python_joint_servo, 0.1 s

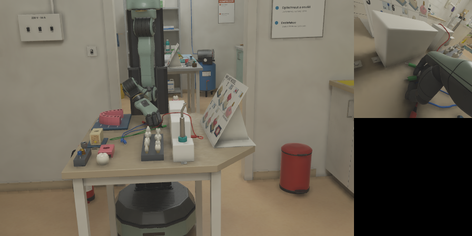R joints 15 -8 123 35 -95 -33, 442 48 -3, -12 20 -97, 85 53 0, 15, tips 23 32 129, 23 81 130, 8 52 90, -13 48 80. Torso joints 676. Base. Camera 2306 93 550, -96 4 -26, 5 100 -3
arm.servo_j([0.262, -0.133, 2.151, 0.608, -1.661, -0.573])
arm.gripper.move(0.015)
arm.move_thumb(0.023, 0.032, 0.129)
arm.move_index(0.023, 0.081, 0.130)
arm.move_middle(0.008, 0.052, 0.090)
arm.move_ring(-0.013, 0.048, 0.080)
torso.move(0.676)
base.move(0.000, 0.000, 0.000)

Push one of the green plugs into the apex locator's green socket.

arm.servo_j([0.261, -0.133, 2.147, 0.608, -1.659, -0.573])
arm.gripper.move(0.009)
arm.move_thumb(0.023, 0.036, 0.128)
arm.move_index(0.024, 0.076, 0.130)
base.move(0.000, 0.000, -0.001)
